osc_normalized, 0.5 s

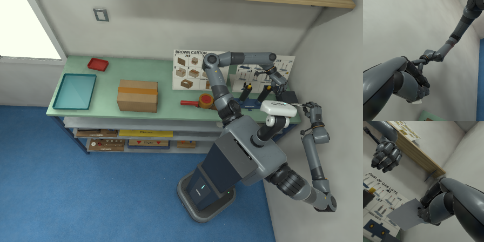R 598 30 1078, 47 72 -51, 26 44 86, 0, tips 17 39 122, 24 51 124, 6 51 125, -13 48 120. L 486 183 1109, 6 -45 -89, -14 88 -45, 0, tips 16 -41 123, 24 -52 125, 6 -50 124, -13 -51 121. Base. Camera -501 -83 2044, 33 38 -86, 83 -55 8

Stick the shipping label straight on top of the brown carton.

[-0.453, -0.234, 0.142, -0.050, 0.026, 0.196, 0.99, 0.000, 0.000, 0.000, 0.000, 0.000, 0.000, 0.000, 0.000, 0.000, -0.001, 0.006, 0.000, 0.000, 0.000, 0.000, 0.000, 0.000, 0.000, 1.00, 0.000, 0.000, 0.000, 0.000, 0.000, 0.000, 0.000, 0.000, 0.000, 0.000, 0.000, 0.000, 0.000, 0.000, 0.000]
